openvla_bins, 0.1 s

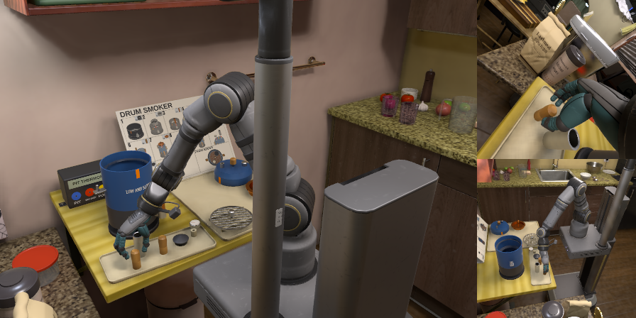R -269 239 1045, 0 91 42, -89 19 -41, 34, tips 13 16 105, 20 62 106, 5 62 106. Base. Camera 718, 0 -90 -43

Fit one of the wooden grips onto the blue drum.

128 129 128 128 128 128 78 128 129 128 128 127 128 128 127 128 128 128 128
